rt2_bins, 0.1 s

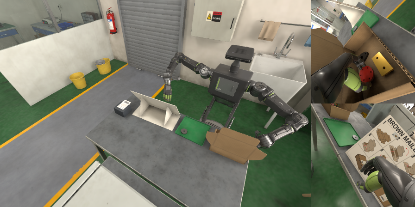R 363 -400 910, 0 1 -100, 82 58 1, 29, tips 15 25 124, 20 69 125, 4 69 125, -12 69 122, -28 71 109. L 497 263 828, 20 2 -98, -22 98 -2, 46, tips 15 -11 124, 24 -74 125, 6 -71 125, -10 -43 56, -22 -41 51. Base. Camera 1238 150 1825, -56 -46 -69, -61 79 -3

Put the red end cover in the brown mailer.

0 128 128 128 128 128 128 179 128 128 128 128 128 128 128 128 128 128 128 128 128 128 128 128 128 128 128 128 128 172 128 128 128 128 128 128 128 128 128 128 128 128 128 128 128 128 128 128
